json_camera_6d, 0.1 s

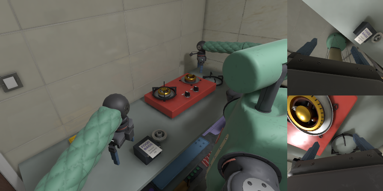R 509 -244 1590, 8 84 54, 9 -55 83, 110. L -75 212 687, 8 84 54, 40 -52 75, 110. Base. Camera 863, -7 -84 -54
{"right": {"position": [0.509, -0.244, 1.590], "rotation": [-0.993, 0.020, 0.119, 0.089, -0.548, 0.832], "gripper": 0.110}, "left": {"position": [-0.075, 0.212, 0.687], "rotation": [-0.912, -0.160, 0.377, 0.403, -0.519, 0.754], "gripper": 0.110}, "base": [0.000, 0.000, 0.000]}

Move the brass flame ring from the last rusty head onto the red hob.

{"right": {"position": [0.468, -0.236, 1.565], "rotation": [-0.993, 0.017, 0.117, 0.088, -0.545, 0.834], "gripper": 0.110}, "left": {"position": [-0.075, 0.212, 0.688], "rotation": [-0.912, -0.160, 0.378, 0.403, -0.519, 0.754], "gripper": 0.110}, "base": [0.000, 0.000, 0.000]}
